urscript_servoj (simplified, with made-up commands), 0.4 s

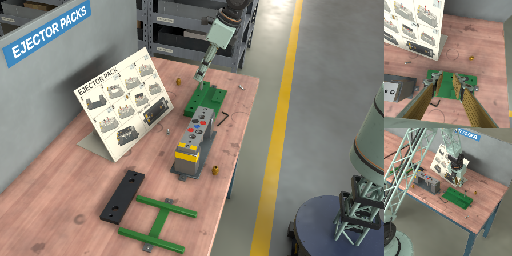R joints 91 39 115 7 6 -8, 25 -805 154, 1 -33 -94, -100 0 -1, 34. Torso joints 234. Camera 1184 -546 821, -76 -18 -63, -28 96 6
servoj([1.5831, 0.6850, 2.0047, 0.1290, 0.1122, -0.1333])
rq_move(205)
set_torso([0.234])

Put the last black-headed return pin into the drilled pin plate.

servoj([1.6642, 0.7032, 1.9713, -0.0004, 0.1212, -0.0020])
rq_move(206)
